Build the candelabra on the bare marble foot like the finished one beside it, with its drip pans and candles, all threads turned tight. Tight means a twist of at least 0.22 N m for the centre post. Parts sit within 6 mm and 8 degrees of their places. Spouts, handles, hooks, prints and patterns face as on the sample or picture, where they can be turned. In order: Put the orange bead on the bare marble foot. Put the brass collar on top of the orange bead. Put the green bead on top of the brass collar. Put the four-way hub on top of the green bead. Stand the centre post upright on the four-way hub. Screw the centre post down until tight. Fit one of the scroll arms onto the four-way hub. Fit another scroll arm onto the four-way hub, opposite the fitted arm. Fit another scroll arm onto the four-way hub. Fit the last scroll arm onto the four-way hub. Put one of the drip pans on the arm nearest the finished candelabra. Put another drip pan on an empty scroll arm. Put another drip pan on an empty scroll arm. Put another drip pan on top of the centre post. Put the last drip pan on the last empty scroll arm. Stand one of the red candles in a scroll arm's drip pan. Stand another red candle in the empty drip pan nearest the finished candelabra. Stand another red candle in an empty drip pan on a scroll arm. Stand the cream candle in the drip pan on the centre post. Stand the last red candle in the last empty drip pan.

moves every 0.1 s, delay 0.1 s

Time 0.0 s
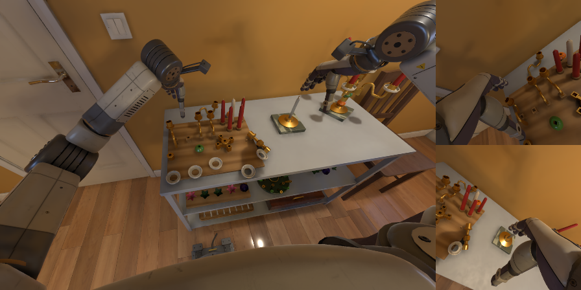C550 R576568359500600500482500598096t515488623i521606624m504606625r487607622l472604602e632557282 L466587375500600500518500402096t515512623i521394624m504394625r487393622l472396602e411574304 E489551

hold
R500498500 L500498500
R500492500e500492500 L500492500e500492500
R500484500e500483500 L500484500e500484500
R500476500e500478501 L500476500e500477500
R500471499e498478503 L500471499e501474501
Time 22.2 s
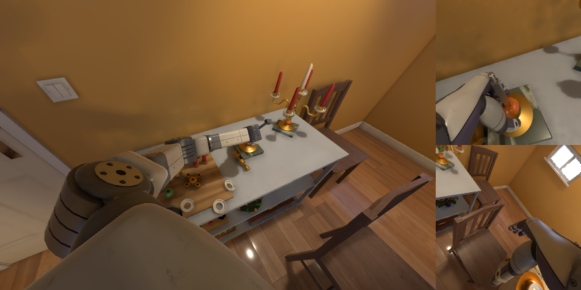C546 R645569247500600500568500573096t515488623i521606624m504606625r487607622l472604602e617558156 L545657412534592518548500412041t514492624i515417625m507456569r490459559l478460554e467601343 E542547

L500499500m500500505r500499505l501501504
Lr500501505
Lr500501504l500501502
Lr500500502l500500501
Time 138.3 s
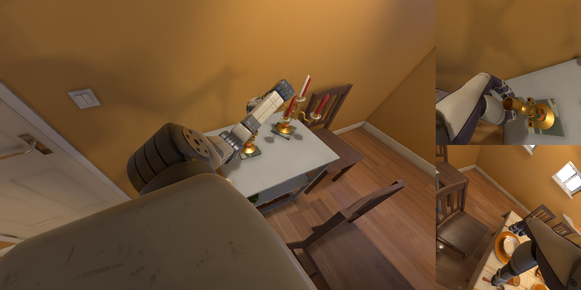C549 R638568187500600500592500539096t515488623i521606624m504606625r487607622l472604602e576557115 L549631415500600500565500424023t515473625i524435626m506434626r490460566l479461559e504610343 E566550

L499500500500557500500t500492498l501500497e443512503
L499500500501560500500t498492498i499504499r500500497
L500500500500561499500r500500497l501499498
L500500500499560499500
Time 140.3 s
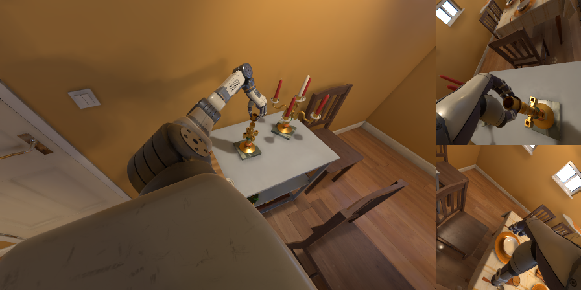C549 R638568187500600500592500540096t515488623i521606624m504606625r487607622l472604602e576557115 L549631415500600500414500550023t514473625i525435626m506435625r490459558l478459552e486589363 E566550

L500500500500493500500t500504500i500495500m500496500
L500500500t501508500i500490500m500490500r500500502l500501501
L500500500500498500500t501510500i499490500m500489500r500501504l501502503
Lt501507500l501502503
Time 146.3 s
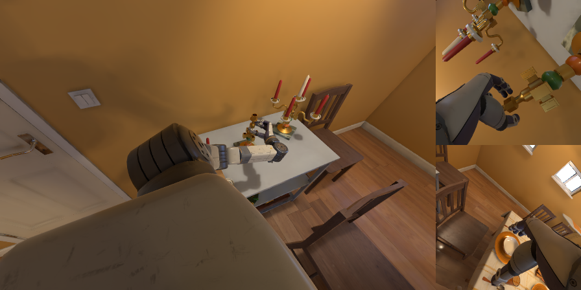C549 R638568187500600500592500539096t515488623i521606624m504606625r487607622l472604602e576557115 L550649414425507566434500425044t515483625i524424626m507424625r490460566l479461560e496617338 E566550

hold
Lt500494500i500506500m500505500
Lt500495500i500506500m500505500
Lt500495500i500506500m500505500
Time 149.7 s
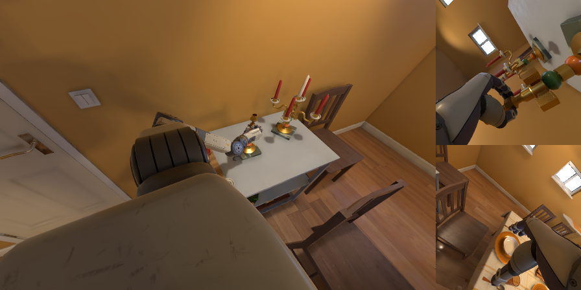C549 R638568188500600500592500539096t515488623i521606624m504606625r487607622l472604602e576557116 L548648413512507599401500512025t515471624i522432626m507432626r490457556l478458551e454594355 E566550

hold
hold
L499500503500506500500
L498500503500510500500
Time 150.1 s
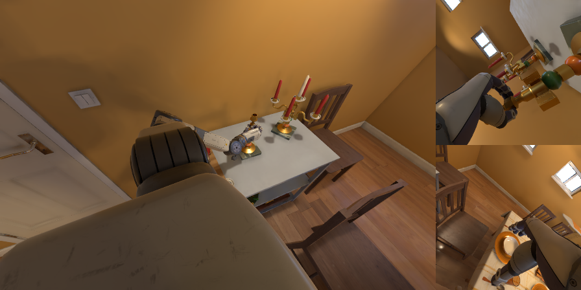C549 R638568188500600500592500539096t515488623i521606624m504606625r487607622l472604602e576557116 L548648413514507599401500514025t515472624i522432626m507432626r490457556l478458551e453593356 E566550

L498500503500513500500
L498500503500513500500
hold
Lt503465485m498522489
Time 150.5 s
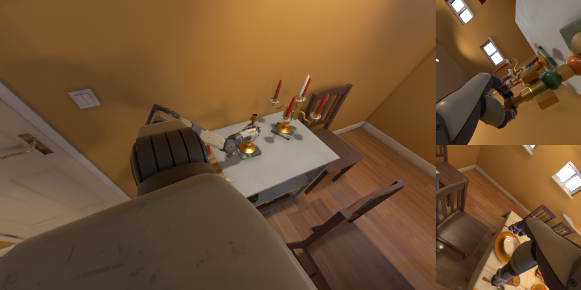C549 R638568188500600500592500539096t515488623i521606624m504606625r487607622l472604602e576557116 L548648413527507596404500527024t515471623i522432626m507432626r490457556l478458551e452588358 E566550

L501500503500502500500
hold
hold
hold
L499499504500509500500
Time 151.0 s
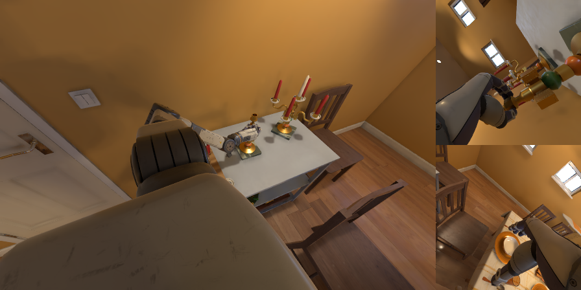C549 R638568188500600500592500539096t515488623i521606624m504606625r487607622l472604602e576557116 L548649413528507596404500528024t515471623i522432626m507432626r490457556l478458551e452588358 E566550

L498500504500516500500
L498500505500514500500
L500500505500507500500
hold
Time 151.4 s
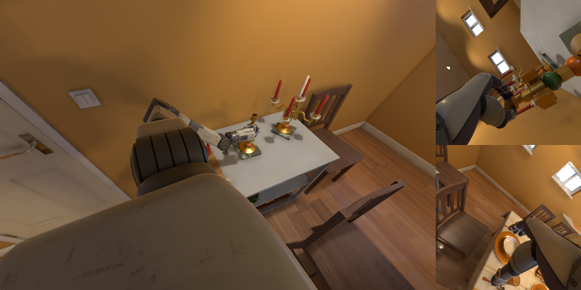C549 R638568188500600500592500540096t515488623i521606624m504606625r487607622l472604602e576557116 L547649413541507591409500541023t515471623i522433626m506432625r490457556l478458551e452585360 E566550

hold
hold
L503499505500496499500t501482495i500512497m499511496
L504500505500492499500t500501500i500501500m500501500
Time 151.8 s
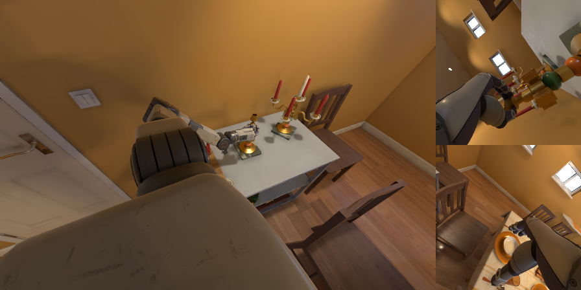C549 R638568188500600500592500539096t515488623i521606624m504606625r487607622l472604602e576557116 L547649413541507591409500541023t515471623i522433626m506432625r490457556l478458551e451585360 E566550

L503500505500493500500t500502500i500498500m500498500
Lt500503500i499496500m500496500
Lt500509500i500490500m500490500r500501502l500501501
Lt500510500i501490499m500490499r500500504l501503503
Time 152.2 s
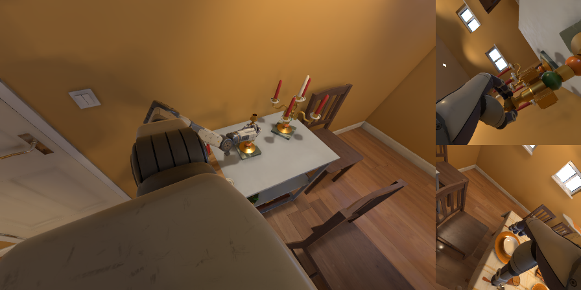C549 R638568188500600500592500539096t515488623i521606624m504606625r487607622l472604602e576557116 L548648414534507594406500534031t514475624i522429626m506429626r490457556l478458551e451587358 E566550

Li502495500m500496500r500501504l500501504
Lt501502501i501500500r500503504l500501503
Li501502500r500503504l500500502
Lm500501500r500501504l500499503
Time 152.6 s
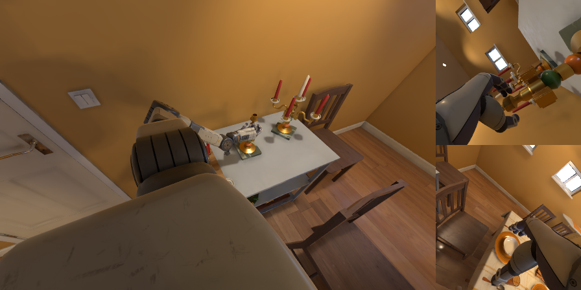C549 R638568188500600500592500539096t515488623i521606624m504606625r487607622l472604602e576557116 L548648414534507594406500534046t515484624i523422626m506423625r490459561l478460555e452587358 E566550

L500500498r500499503l501499503
L497499490r500500502l501500502
L493498481r500500502
L491498476l500501501
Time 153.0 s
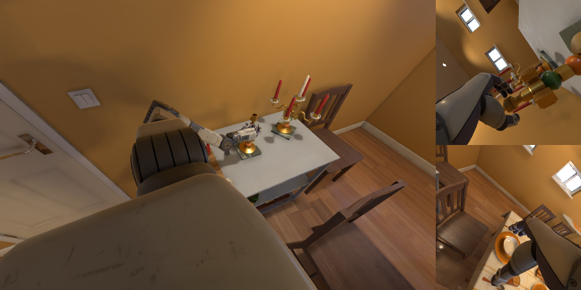C549 R638568187500600500592500540096t515488623i521606624m504606625r487607622l472604602e576557115 L547648411534507594406500534044t515483625i524423625m506423625r490460565l479460558e450585358 E566550

L492498478
L495499486
Ll501500501
hold
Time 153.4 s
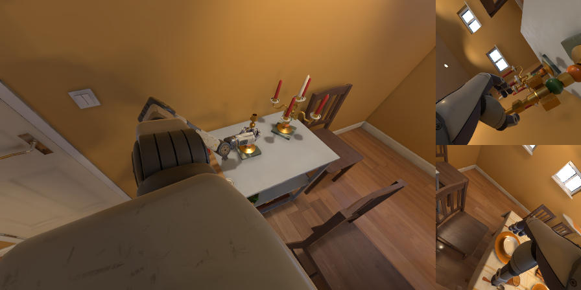C549 R638568188500600500592500539096t515488623i521606624m504606625r487607622l472604602e576557116 L544648404534507594406500534044t515483625i524423625m506423625r490460566l478461559e448583358 E566550

hold
hold
L505506496500493500500t500495500i500505500m500505500
L509513493500486500500
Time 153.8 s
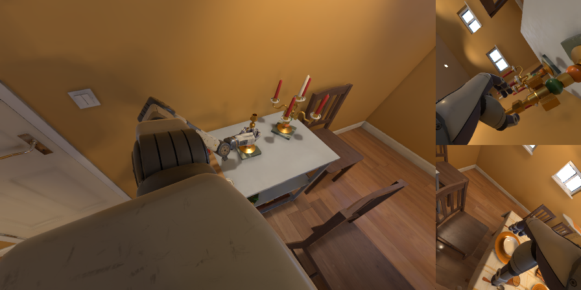C549 R638568187500600500592500539096t515488623i521606624m504606625r487607622l472604602e576557115 L544648404534507594406500534044t515483625i524424625m506423625r490460566l479461559e448585358 E566550

L513518490499482500500t500498500i500501500m500501500
L512518491499482500500t500490498i500504499m500504499r500500498l500500499
L513518490499482500500t500499500i500501500m500501500r500500499l500501500
L512518490500482500500t500492499i500504500m500505499r500500499l500500499e524538478
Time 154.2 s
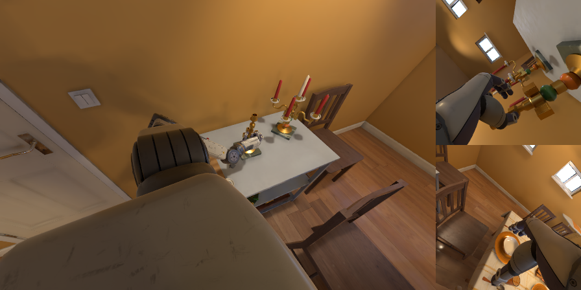C549 R638568187500600500592500539096t515488623i521606624m504606625r487607622l472604602e576557115 L548655401511508599401500511031t515475624i524429625m506429625r490460565l479461559e453602349 E566550

L512518491500482500500t500504500i500499500m500499500r500500501l500500501
L512518491499482500500t500503500i500499500m500499500
L512518492499482500500
L511516492499484500500
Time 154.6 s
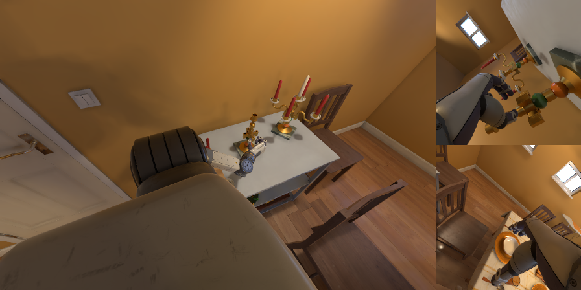C549 R638568188500600500592500539096t515488623i521606624m504606625r487607622l472604602e576557115 L552662398486509599401500486033t515477624i524429625m506429625r490460566l479461560e465615340 E566550

L507510495500490500500
L502504498500496500500
hold
L499500500
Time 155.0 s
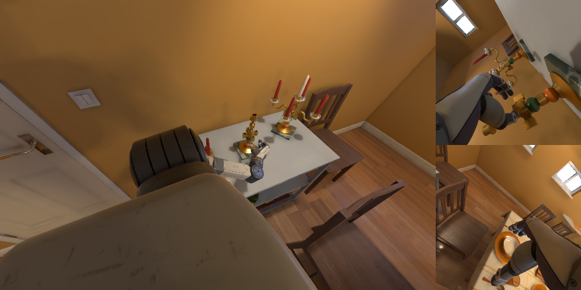C549 R638568188500600500592500540096t515488623i521606624m504606625r487607622l472604602e576557115 L553665396474509596403500474033t515477624i524429625m506429625r490460566l479461560e470619336 E566550

hold
L499500504
L497501512
L495501520
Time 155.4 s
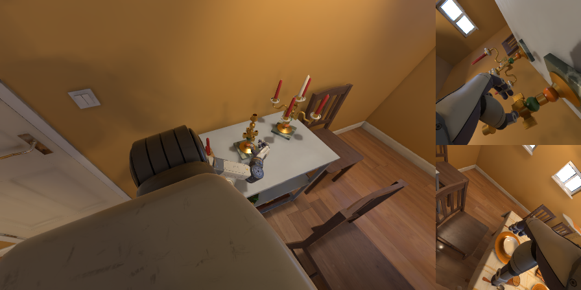C549 R638568188500600500592500539096t515488623i521606624m504606625r487607622l472604602e576557115 L553665397475509596403500475034t515477624i524429625m506429625r490460566l479461560e470619337 E566550

L494502523
L494502518
L497501509
hold
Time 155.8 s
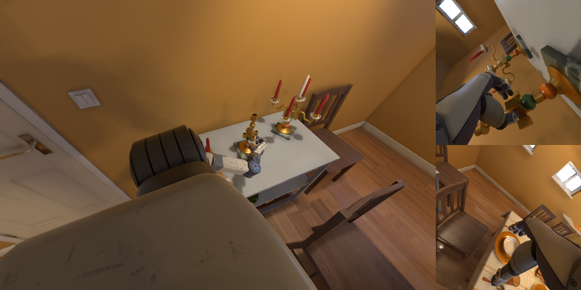C549 R638568187500600500592500539096t515488623i521606624m504606625r487607622l472604602e576557115 L551666404475509596403500474034t515477624i524429625m506429625r490460566l479461560e470617338 E566550

hold
hold
hold
Lt500496500i500504500m500504500
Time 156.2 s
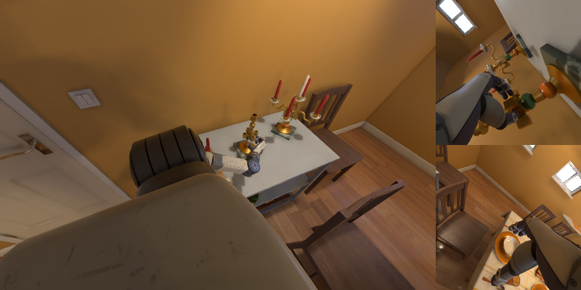C549 R638568188500600500592500539096t515488623i521606624m504606625r487607622l472604602e576557115 L551666404475509596403500475034t515477624i524429625m506429625r490460566l479461560e470617339 E566550

hold
Lt500496500i500504500m500504500
Lt500496500i500504500m500504500
Li500504500m500504500
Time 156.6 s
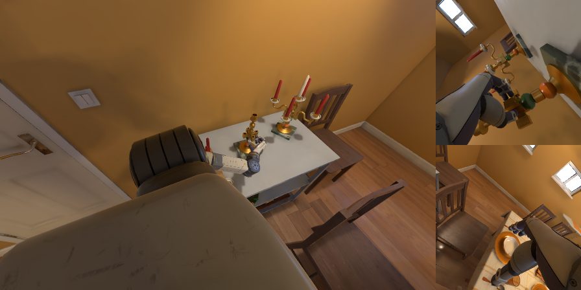C549 R638568187500600500592500539096t515488623i521606624m504606625r487607622l472604602e576557115 L551666404475509596403500475024t515473624i524433625m506433625r490460566l479461560e470617339 E566550

Lt500497500i500504500m500504500
Lt500497500i500504500m500504500
Lt500497500i500504500m500505500
Lt500497500i500499500m500499500
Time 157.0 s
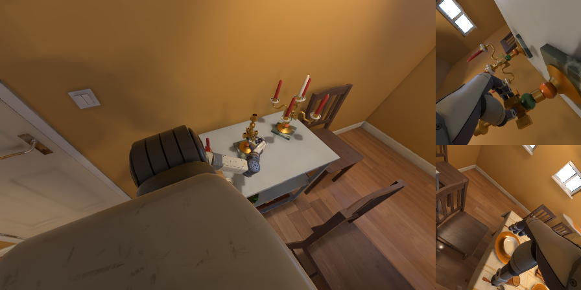C549 R638568187500600500592500539096t515488623i521606624m504606625r487607622l472604602e576557115 L551666404475509596403500475016t515469624i524437625m506438625r490460566l479461560e470617339 E566550

Lt500496500i500499500
Lt500494498i499504499m500505498
Lt502480492i498513496m499513495r500500497l500500498
Lt504468485i497520493m499519492l501500497
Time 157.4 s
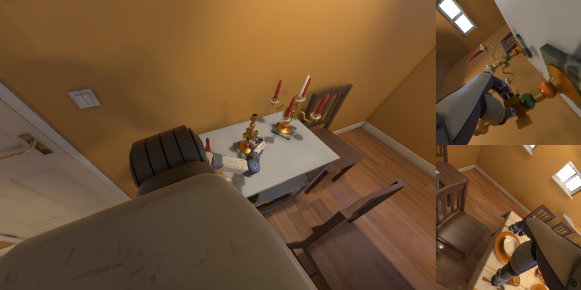C549 R638568187500600500592500539096t515488623i521606624m504606625r487607622l472604602e576557115 L551666404475509596403500475013t515466624i524438625m506438625r490460566l479461559e470617339 E566550

Lt504465482i497521492m499520491r500500497
L501500500500497500500t505465482r500500497l501499497
L504500501500492500500r500500497
L507501502499487500500r500500497l500500498
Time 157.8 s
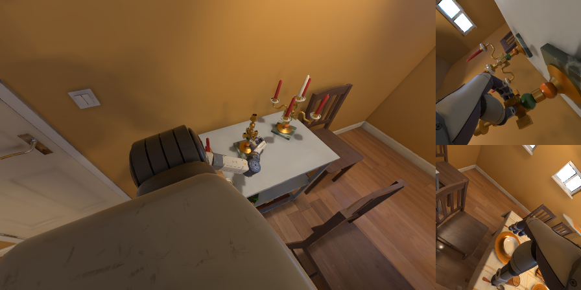C549 R638568188500600500592500539096t515488623i521606624m504606625r487607622l472604602e576557116 L552666405471509595404500471011t516466624i525440625m509440625r490460561l479460555e473618338 E566550

L508501503499485500500t504463481i496518492r500500497l500500498
L507501503500487500500
Li496515493m497515492r500499497l500499498
hold
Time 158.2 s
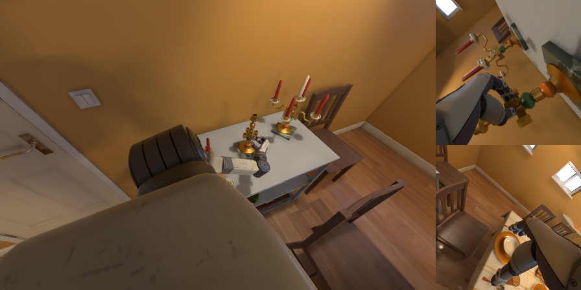C549 R638568188500600500592500539096t515488623i521606624m504606625r487607622l472604602e576557116 L553666405456509589410500456012t516469625i524443624m508442624r490460559l479460553e481621334 E566550

Li497513495m497514493l500499498
L503500500
Lr500499499l500499499
L504500501499498500500
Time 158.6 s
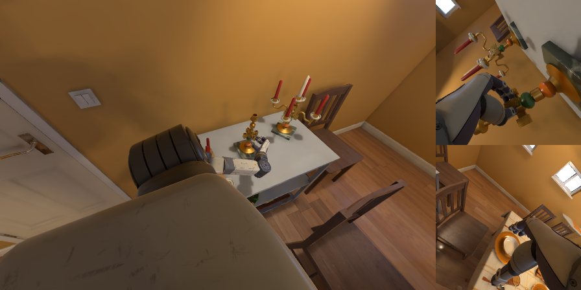C549 R638568188500600500592500539096t515488623i521606624m504606625r487607622l472604602e576557116 L553666405456509589410500456012t515469624i524442624m507442624r490459557l478459551e482621334 E566550

L505500501499496500500
Lr499499499
hold
hold
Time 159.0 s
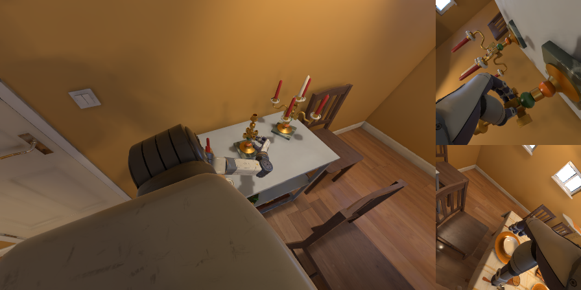C549 R638568188500600500592500539096t515488623i521606624m504606625r487607622l472604602e576557116 L553666405453509588412499453012t515469625i524443624m507442624r490458556l478458551e484622333 E566550

L502500500500503500500t502478492i498507497m499507497
L501500500500505500500t500499500i500500501m500501500r501500500
Lt500502500i500498500m500498500
L501500500501502500500t500503499i501496500m500495500
L500500499501504500500t500508499i500488500m500488501r500501502l500501501
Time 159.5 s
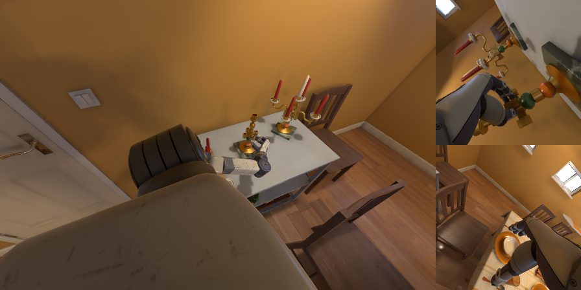C549 R638568187500600500592500539096t515488623i521606624m504606625r487607622l472604602e576557115 L553666405457509590410500457018t515474625i524441624m507440624r491458556l478458551e481621334 E566550

L498500498500506500500t500508499m500489501r500502506l500500503
L496500498500508500500t500505500i499492501r499501505l500501503
L495500498500509500500t501500500l501502506
L496500499500507500500t500498500r500500502
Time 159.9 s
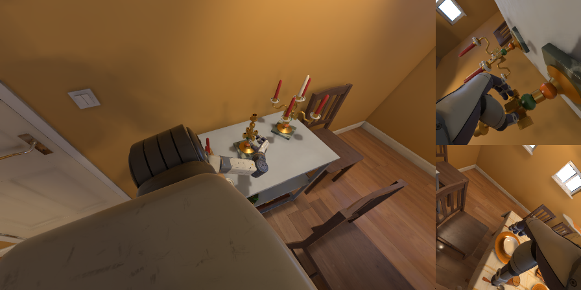C549 R638568188500600500592500539096t515488623i521606624m504606625r487607622l472604602e576557115 L552666405464509593407500464036t515481624i524430625m507430625r490459561l478459554e475620336 E566550

Li500499500m500499500r500500502l500500503
Lt500498500r500500502l500500502
Lt500499500r500500502
Lr500500502
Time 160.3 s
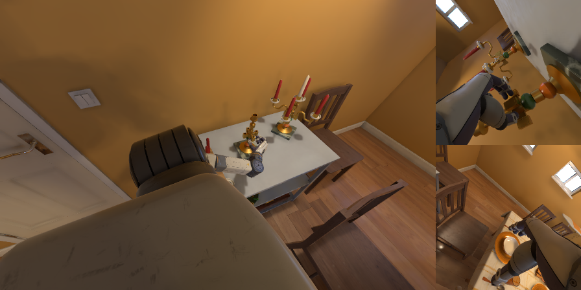C549 R638568187500600500592500539096t515488623i521606624m504606625r487607622l472604602e576557115 L552666404469509595405500469034t515478624i524429625m507429625r490459563l478460559e473619337 E566550

Lr500500502
Lt500496500i500505500m499504500
hold
Lt500496500i500505500m500504500
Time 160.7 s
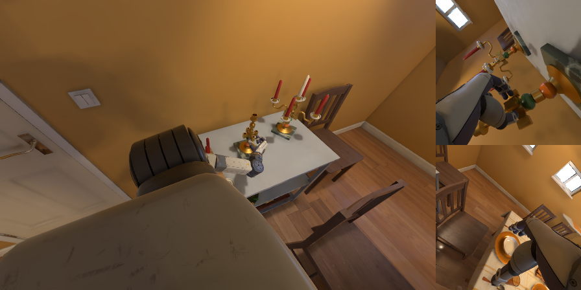C549 R638568187500600500592500539096t515488623i521606624m504606625r487607622l472604602e576557115 L552666404469509595405500469028t515475624i524432625m506432625r490459566l478461559e474619337 E566550

Lt500496500i500505500m500504500
Li500505500m500504500
Lt500496500i500505500m500504500
Lt499496500i500505500m500504500
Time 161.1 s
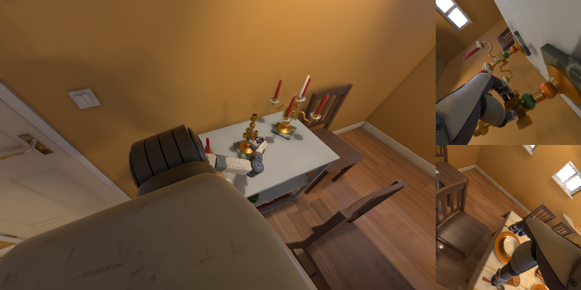C549 R638568188500600500592500539096t515488623i521606624m504606625r487607622l472604602e576557115 L552666404469509595405500469019t516471624i524438625m506436625r490459566l478461559e473619337 E566550

Li500505500m500504500
Lt500501500i500501500m500504500
Lm500504500
Lt501492498i499506498m500502499
Lt502477492i498513495m499509495r500500498l501500498
Lt504464484i496519492m499515491r500500497
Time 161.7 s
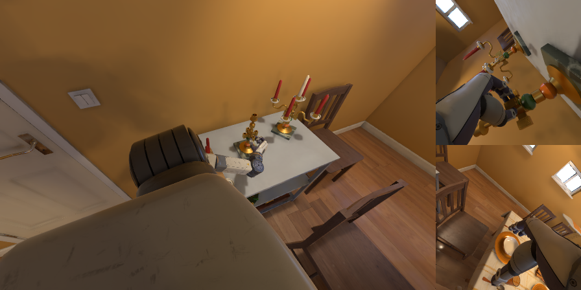C549 R638568188500600500592500539096t515488623i521606624m504606625r487607622l472604602e576557115 L552666404469509595405500469013t515469624i524441625m506440625r490459565l479461559e473619337 E566550

Lt504462482i496521491m499517491l501500497
L500500500500499500500r500500497
L502500501500495500500r500500497l500500498
L505500502500490500500t504462481l500500498
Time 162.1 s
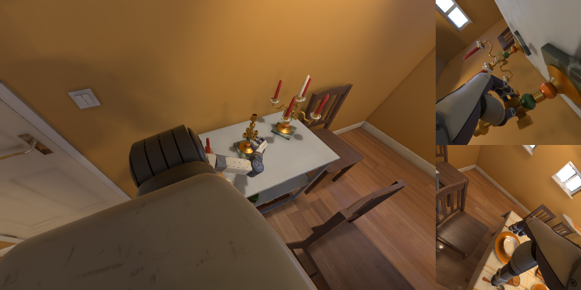C549 R638568188500600500592500539096t515488623i521606624m504606625r487607622l472604602e576557115 L552666405467509594406500467011t516469624i529442625m506442624r490459561l479461556e475619336 E566550

L506500503500486500500r500500497l500499498
L507500503500486501500
L505500502500491501500t505460480m499513493r500499497l500499498
hold
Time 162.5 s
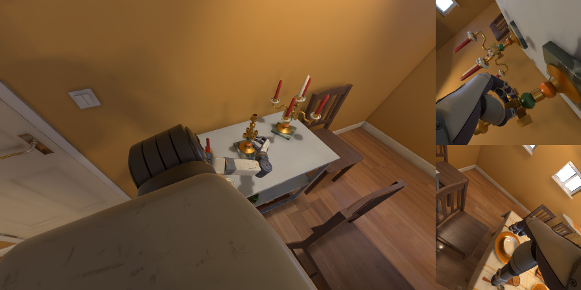C549 R638568188500600500592500539096t515488623i521606624m504606625r487607622l472604602e576557116 L553666405452509587412500452011t515471625i529445625m506444623r490459559l479459553e484622333 E566550

L502500501
Lm500511494r500499498l500499498
hold
L503500501499498500500
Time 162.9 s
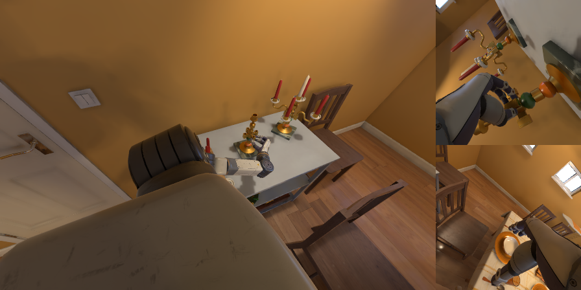C549 R638568188500600500592500540096t515488623i521606624m504606625r487607622l472604602e576557116 L554666405452509587413500451012t515471625i529445624m505444623r490458556l478458551e485622333 E566550

L504500502499495500500t506458479i491518491m500511495r499499500
L505500502500495500500
hold
hold
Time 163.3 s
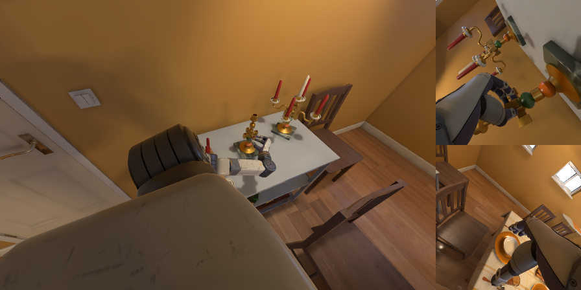C549 R638568188500600500592500539096t515488623i521606624m504606625r487607622l472604602e576557116 L554666406447509585415500447012t515471625i527445624m506444623r490457556l478458551e488623332 E566550

hold
L502500501500502500500t503477493i495509497m500505498
L501500500500505500500t500499500i500501500m500501500
Lt500502500i501498500m500498500
L501500500500503500500t500503499i502496499m500495500
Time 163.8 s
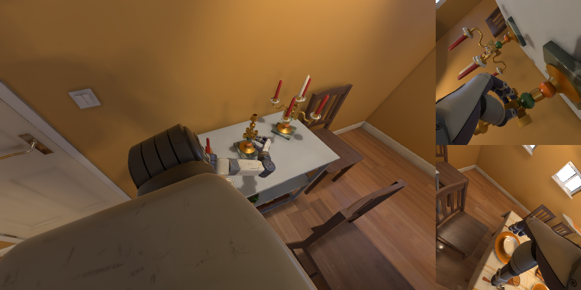C549 R638568188500600500592500539096t515488623i521606624m504606625r487607622l472604602e576557116 L554666405451509587413500451015t515474625i527445625m506444623r490457556l478458551e485622333 E566550

L499500500500504500500t500506499i502487500m500488501r500501502l500501501
L497500498500506501500t500505499i500486501m500488502r500501504l501503503
L496499498500508500500t500503499i497489501m500491501l501502505
L495500497500509500500t500499500r500501506e480493510
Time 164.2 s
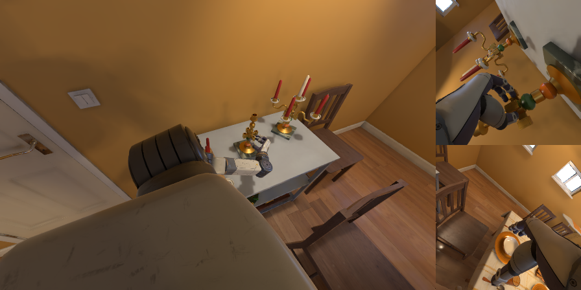C549 R638568187500600500592500539096t515488623i521606624m504606625r487607622l472604602e576557115 L553666405456509589410500456033t515480624i528432625m506432625r490458559l478460553e480621334 E566550

L496500499500507500500i497498500m501498500l500500502
Lt500498500r500501505l500500502
Lr500500502
Lt500499500m500499501r500500502l501500502
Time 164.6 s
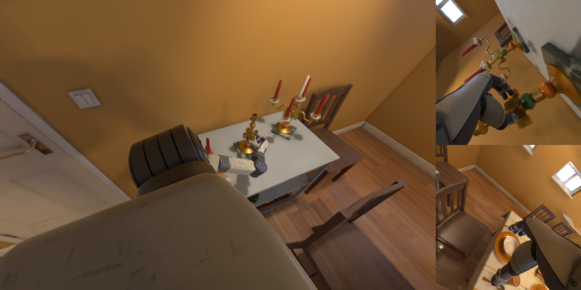C549 R638568187500600500592500539096t515488623i521606624m504606625r487607622l472604602e576557115 L553666405463509593407500463035t515479624i525429625m506429625r490460565l478461557e477620336 E566550

Li499500500
Ll500500502
Lt500495500i499504500m500505500l500500502
hold
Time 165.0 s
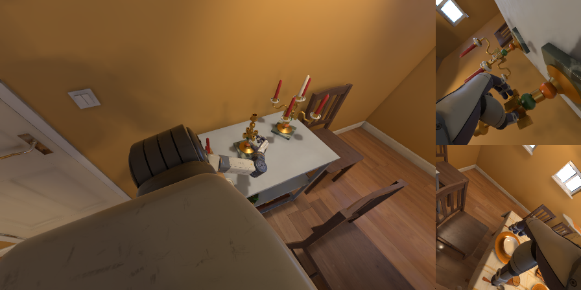C549 R638568188500600500592500539096t515488623i521606624m504606625r487607622l472604602e576557115 L553666405463509593407500463032t515477624i524429625m506429626r490459566l478461559e477620336 E566550

Lt500495500m500506500
Lt500496500i500503500m500506500
Lt500496500i500503501m500506500
Lt500496500i500503501m500506500
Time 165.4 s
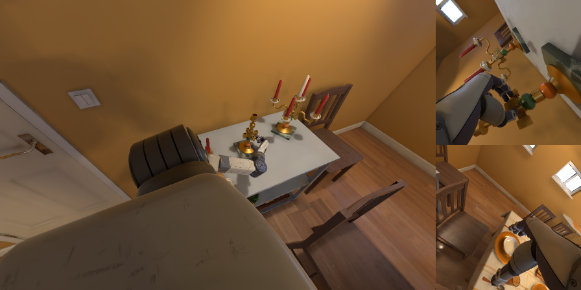C549 R638568188500600500592500539096t515488623i521606624m504606625r487607622l472604602e576557115 L553666405463509593407500463020t515471625i523434626m506438626r490459566l478461560e477620336 E566550

Lt500501500i500505500m500506500
Li500507500m500506500
Li500506500m500501500
Li500506500m500500499
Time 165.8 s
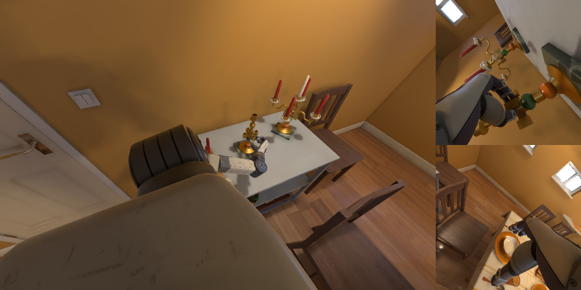C549 R638568188500600500592500539096t515488623i521606624m504606625r487607622l472604602e576557115 L553666405463509593407500463017t515473625i523441626m507442626r490459566l478461560e477620336 E566550

Li500507500
Lt500497499i500502499m500503499
Lt501483495i498508496m499510496r500500498l501500499
Lt503469488i497515492m499516492r500500497l501500497
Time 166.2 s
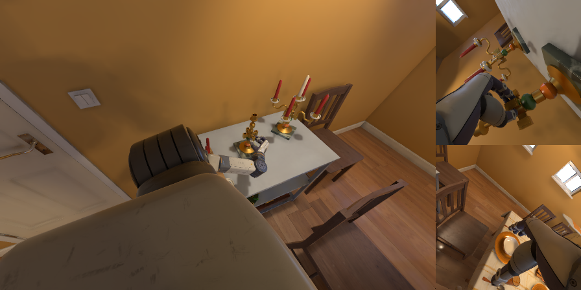C549 R638568187500600500592500539096t515488623i521606624m504606625r487607622l472604602e576557115 L553666405463509593407500463014t515472624i524442626m507442625r490459566l479461560e477620336 E566550

L500500500500499500500t505461482i496521490m498520489
L502500500500496500500i496520491r500500497l501500497
L504500501500492500500r500500497
L505500502500489500500l501500498
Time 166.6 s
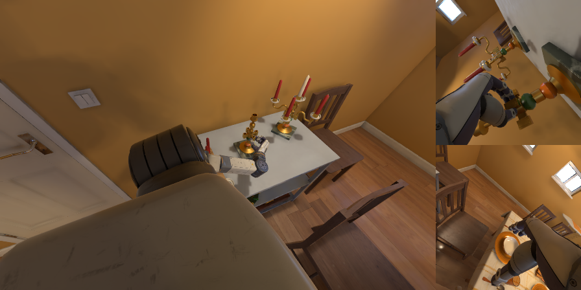C549 R638568187500600500592500539096t515488623i521606624m504606625r487607622l472604602e576557115 L553665405459509591409500458011t516471624i527445625m508444625r490460562l479461556e480621335 E566550

L505501502499489500500t504460481i493517492m497517490r500500497l500500498
L504501501499492500500
Lm497516491r500499497l500500498
hold
